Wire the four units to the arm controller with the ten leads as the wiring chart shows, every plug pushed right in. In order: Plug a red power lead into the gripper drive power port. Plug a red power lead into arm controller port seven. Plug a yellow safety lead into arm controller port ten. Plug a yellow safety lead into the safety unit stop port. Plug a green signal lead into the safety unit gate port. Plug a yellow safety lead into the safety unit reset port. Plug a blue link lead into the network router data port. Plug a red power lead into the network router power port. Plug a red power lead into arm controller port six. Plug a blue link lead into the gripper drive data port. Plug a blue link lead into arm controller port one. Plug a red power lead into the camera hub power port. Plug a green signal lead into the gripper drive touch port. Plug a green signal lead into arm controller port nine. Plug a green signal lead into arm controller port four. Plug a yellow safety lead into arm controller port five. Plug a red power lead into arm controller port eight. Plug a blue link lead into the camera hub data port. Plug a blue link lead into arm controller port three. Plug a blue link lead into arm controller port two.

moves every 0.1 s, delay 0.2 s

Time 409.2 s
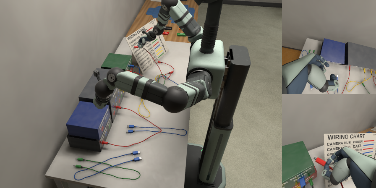C541 R494714619447580471472516595000t514530591i516544592m506537552r492536547e539619568 L461683452528553580570432520016t514480590i514441591m505463562r492466555e531640399

R465502483497517501500e496504490
R469501486497517501500e493507495
R473502488497516501500e492508497
R478502489498515501500e491509500
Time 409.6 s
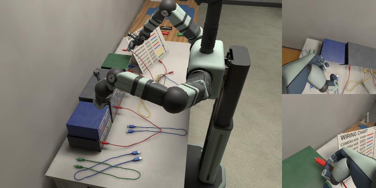C541 R474715609441579483499521598000t514530591i516544592m506537552r492536547e536622557 L461683452528553580570432520016t514480590i514441591m505463562r492466555e531640399

R486502492499512501500e493508501
R493501496499507501500e495506502
R498500499499503501500
hold
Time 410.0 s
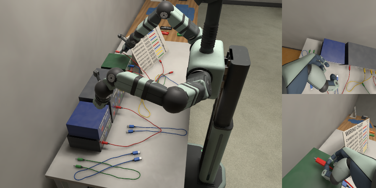C541 R465716605438578493518524595000t514530591i516544592m506537552r492536547e533624557 L461683452528553580570432520016t514480590i514441591m505463562r492466555e531640399

hold
R501499501
hold
hold
